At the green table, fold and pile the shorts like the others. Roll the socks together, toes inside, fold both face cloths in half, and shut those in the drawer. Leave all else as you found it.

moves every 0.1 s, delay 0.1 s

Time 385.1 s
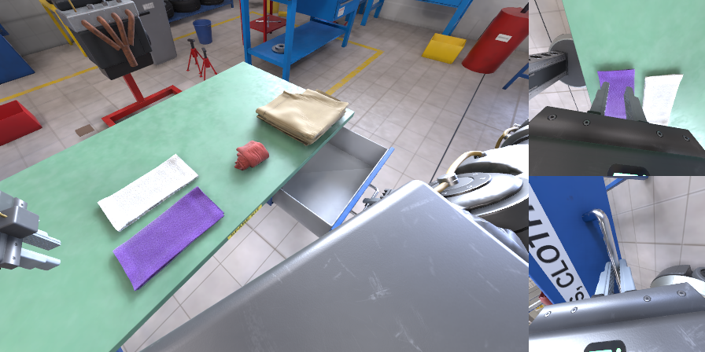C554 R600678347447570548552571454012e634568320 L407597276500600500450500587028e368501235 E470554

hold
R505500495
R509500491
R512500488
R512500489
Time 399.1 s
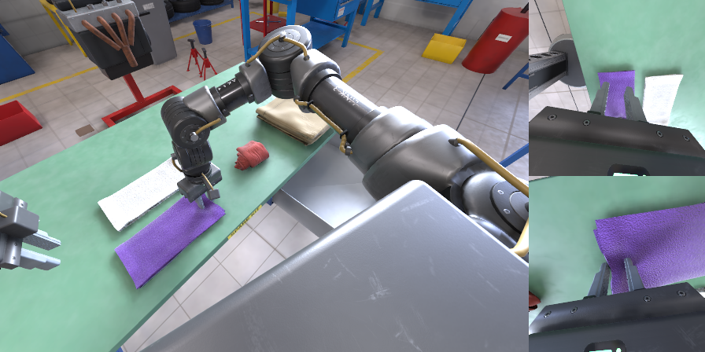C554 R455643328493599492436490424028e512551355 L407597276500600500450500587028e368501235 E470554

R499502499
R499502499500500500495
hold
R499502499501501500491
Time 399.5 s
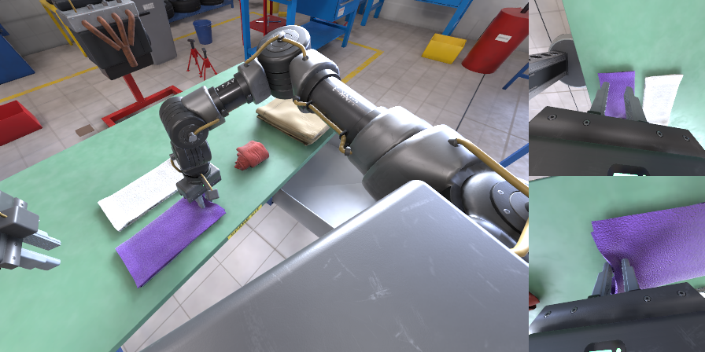C554 R455643327493599492436489424019e512551355 L407597276500600500450500587028e368501235 E470554

R498502497500501500491
R498502497500500499495
R498503497500499499495
hold
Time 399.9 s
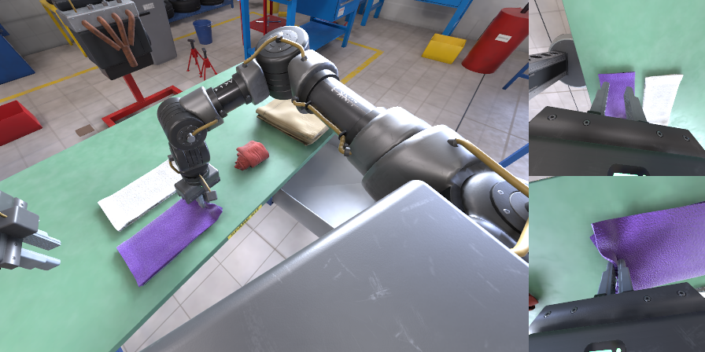C554 R454642326493599492436490424006e510551355 L407597276500600500450500587028e368501235 E470554

R500503499500500500500
hold
hold
R500496499499500501500
R499489498
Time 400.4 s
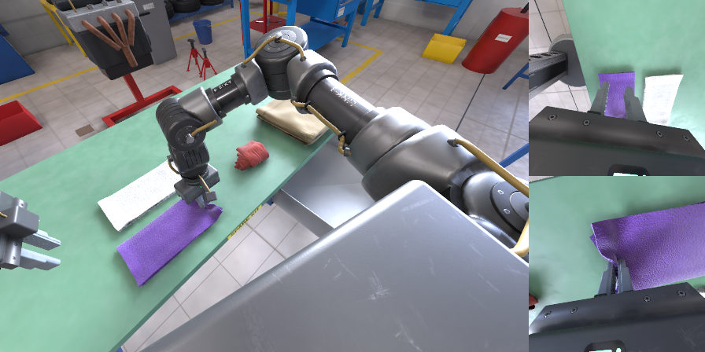C554 R454642326493599492436489424006e511550355 L407597276500600500450500587028e368501235 E470554

R499484499498500502500
R499481499498500502500
R499478498498500502500
R498474497498500502500
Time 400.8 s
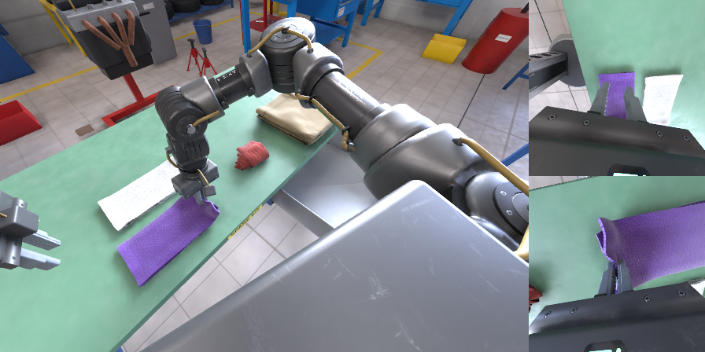C554 R454634325490599489436486424006e513546356 L407596276500600500450500587028e368501235 E470554

R498472497498500501500
R498473496498500501500e505479500
R498473496498500502500e505479499
R498472496498500502500e506483500
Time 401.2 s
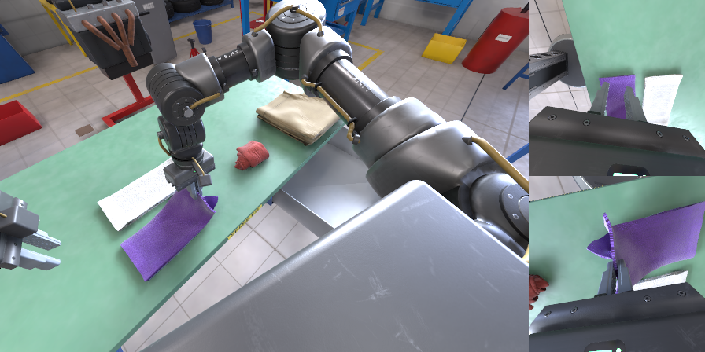C554 R453623324488598487436482425006e515538356 L407597276500600500450500587028e368501235 E470554

R498472497498500502500e506486500
R498475498498500501500e504487499
R499484498e502492499
Re502495500
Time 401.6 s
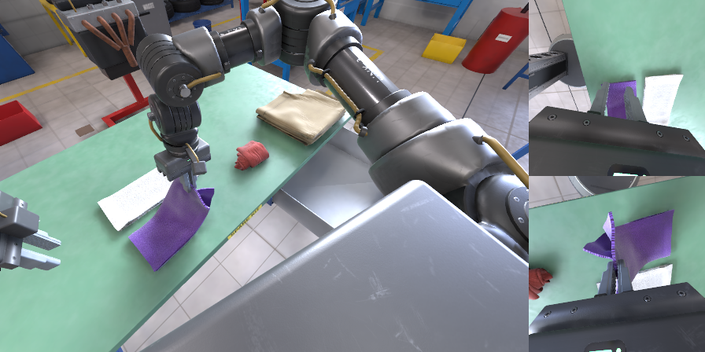C554 R452613323487598485437480425006e517533356 L407597276500600500450500587028e368501235 E470554

hold
hold
hold
hold
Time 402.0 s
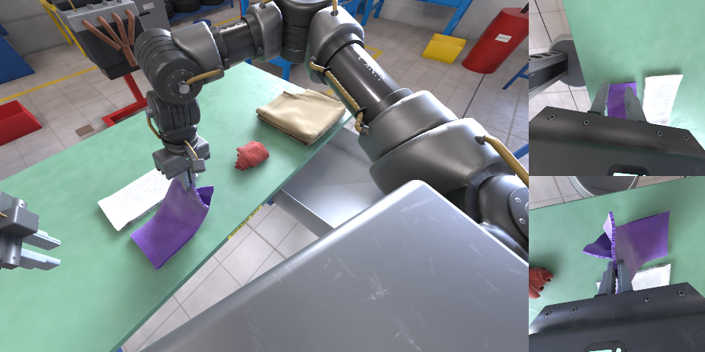C554 R452613323487598485437480425006e517533355 L407597276500600500450500587028e368501235 E470554

hold
R499501500
hold
R500500500
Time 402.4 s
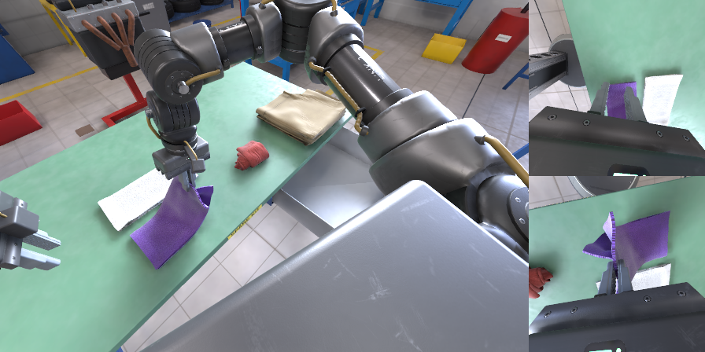C554 R452613323487598485437480425006e517533355 L407597276500600500450500587028e368501235 E470554

R501500500499500501500
hold
hold
hold
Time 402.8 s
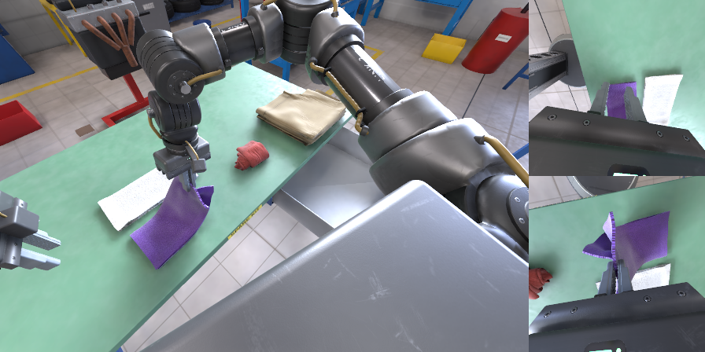C554 R452613323486598484437479425006e518533356 L407597276500600500450500587028e368501235 E470554

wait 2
R500499500
R500498500
R502485501501500500500
R504470502501500499500
R506460503501500499500
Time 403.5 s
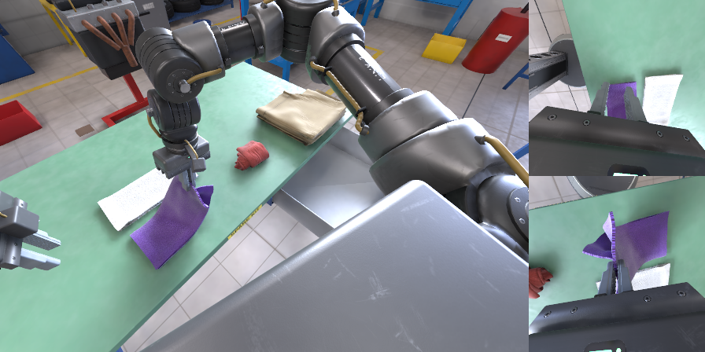C554 R453610323486598485437480425006e519529355 L407597276500600500450500587028e368501235 E470554

R507460502501500499500e509465492
R507459503501500499500e510458488
R506460503501500499500e510462487
R509463505501500499500
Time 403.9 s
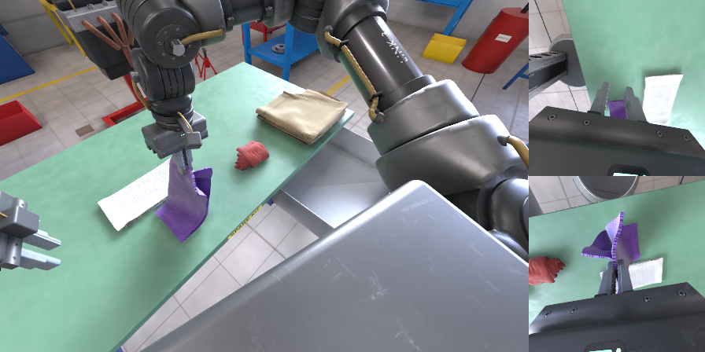C554 R455593325488598487437482425006e523514351 L407597276500600500450500587028e368501235 E470554

R513466508501500499500e516472491
R516467510501500499500e519468489
R517468510501500499500e519471489
R517468509501499499500
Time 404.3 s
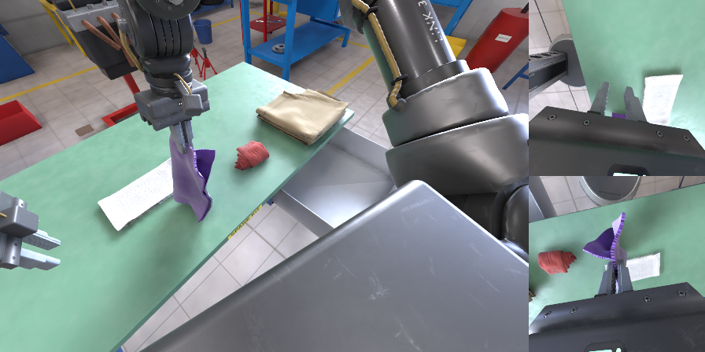C554 R460580327489599488436484425006e528505348 L407597276500600500450500587028e368501235 E470554

R517470510501500498500e518477488
R523479511e524479491
R531491511e532489498
R537499512500501500500e537498505
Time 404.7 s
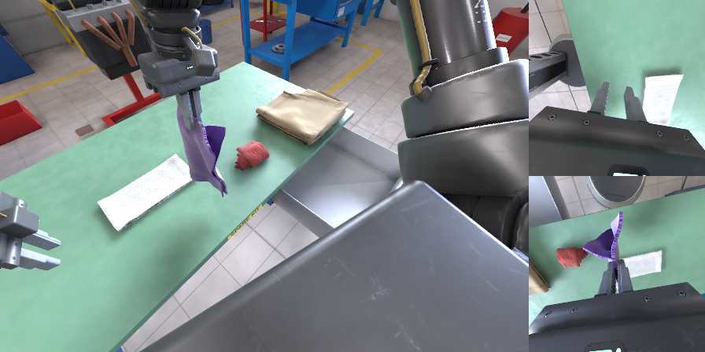C554 R467569332491599490436486424006e537495344 L407597276500600500450500587028e369501235 E470554

R539501512
R537500512500501500500
R536500511500501500500
R536500511500502499500e536497497
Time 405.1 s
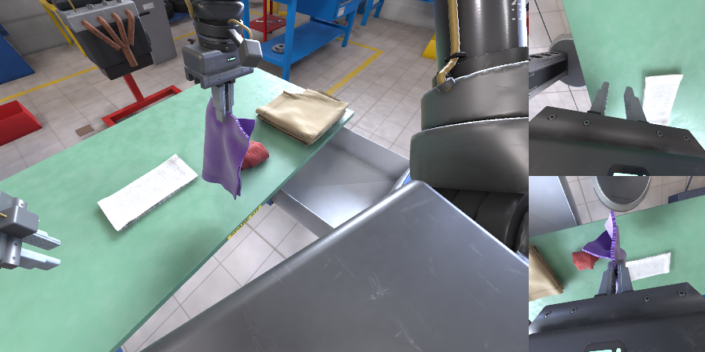C554 R484568337490599490435486425006e556496347 L407597276500600500450500587028e368501235 E470554

R537500511e536494492
R537500510499501500500e537499494
R536501510e536506498
R535502511498500501500e535509499
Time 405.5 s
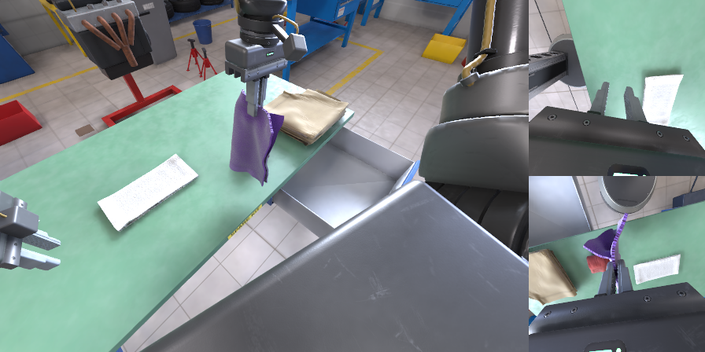C554 R499568342490599489434485427006e572496345 L407596276500600500450500587028e368501235 E470554

R535503511498500501500e536506495
R535502510e535503490
R536502509499500501500e533505490
R536502509498500501500e532509492
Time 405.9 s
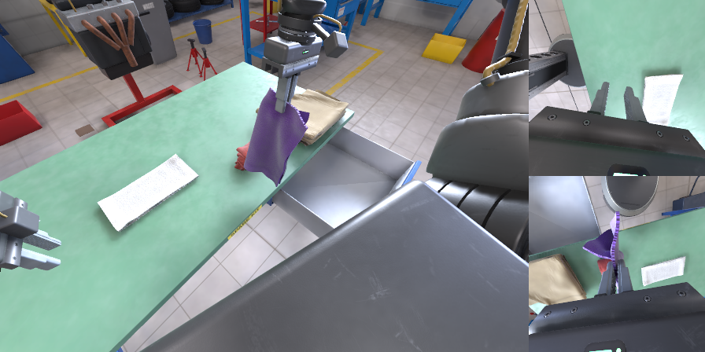C554 R514570346488598487434483427006e586499342 L407597276500600500450500587028e368501235 E470554

R535502511
R535502511499500501500
R534503510499500501500
R529508505499500501500
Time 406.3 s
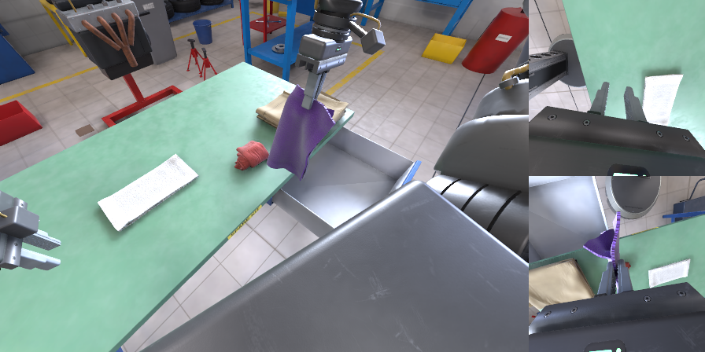C554 R529571350486598485435480427006e599504339 L407597276500600500450500587028e368501235 E470554

R523515500
R519519497
R518520496
R519520496
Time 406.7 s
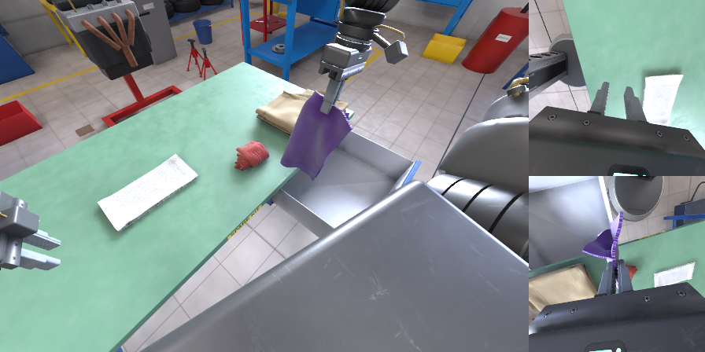C554 R538577350486598484435479427006e607512338 L407597276500600500450500587028e368501235 E470554

R518520496e516515496
R512522498
R504525498
R499527499
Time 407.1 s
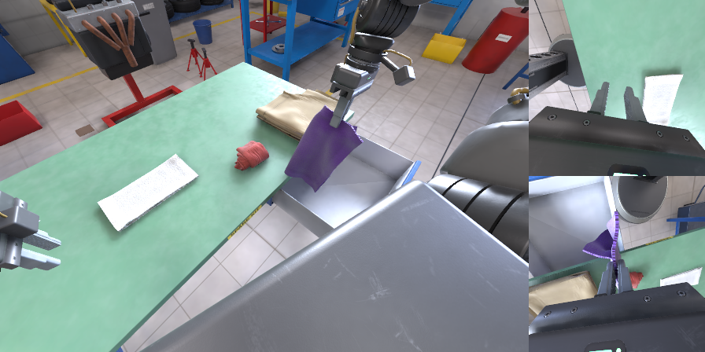C554 R544586349486598485435479427006e612518338 L407597276500600500450500587028e368501235 E470554

R498527499
R499526499
R499527498
R499527498
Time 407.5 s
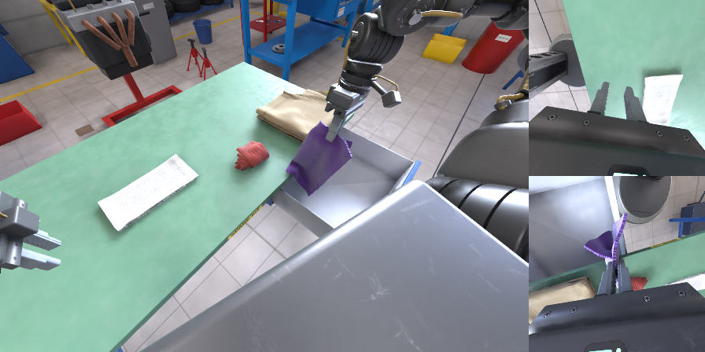C554 R544597349486598484435479427006e612524341 L407597276500600500450500587028e368501235 E470554

R499525499
R499516500
hold
R500500499
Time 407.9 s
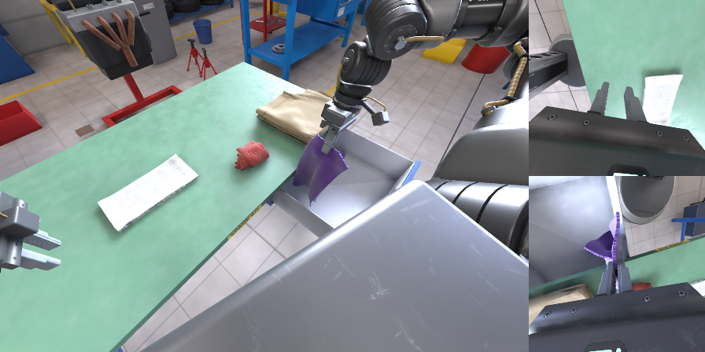C554 R543606348486598484435479427006e611527342 L407597276500600500450500587028e368501235 E470554

hold
hold
hold
hold
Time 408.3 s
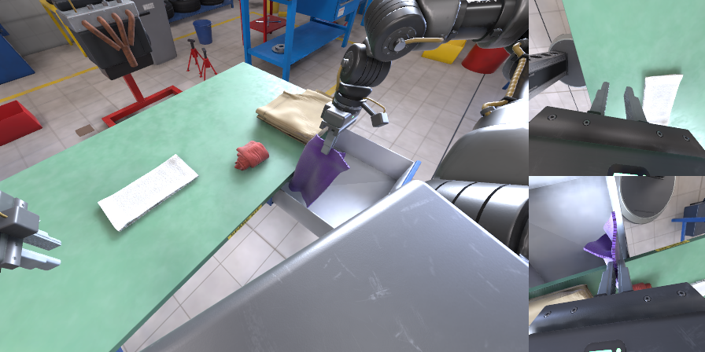C554 R543606348486598485435479427006e611527342 L407597276500600500450500587028e368501235 E470554

R500500500
hold
hold
hold
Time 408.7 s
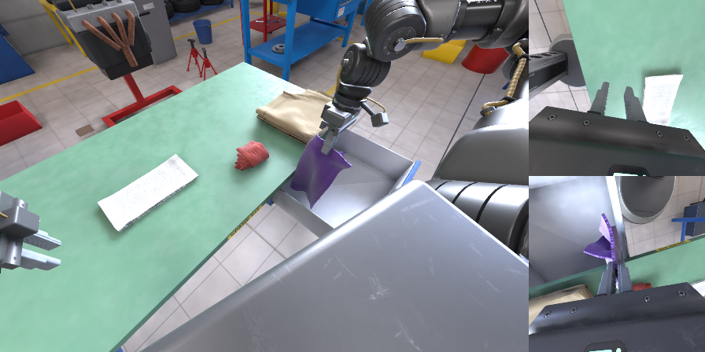C554 R543606348486598485435479427006e611527342 L407597276500600500450500587028e368501235 E470554

hold
hold
hold
hold
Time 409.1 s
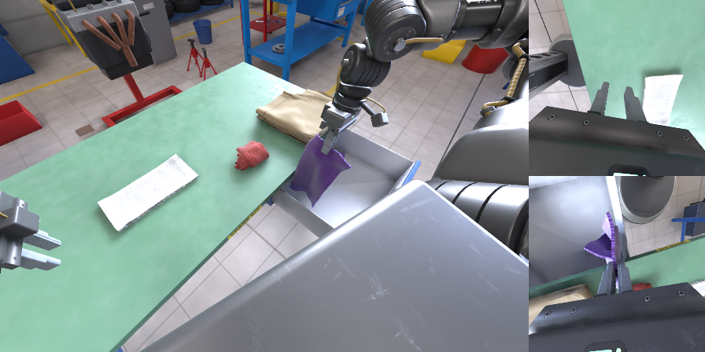C554 R543606348486598485435479427006e611527342 L407597276500600500450500587028e368501235 E470554

hold
hold
hold
hold
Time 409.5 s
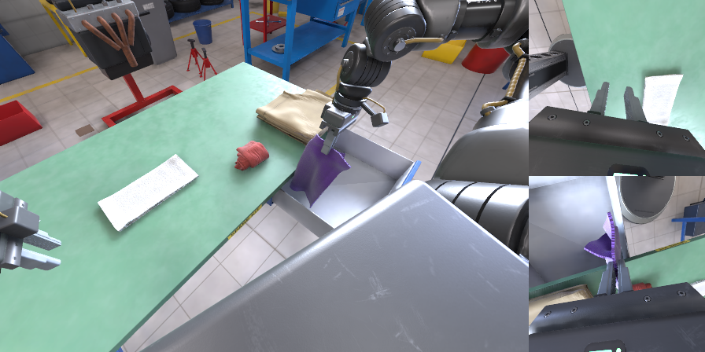C554 R543606348486598485435479427006e611527342 L407597276500600500450500587028e368501235 E470554

hold
hold
hold
hold
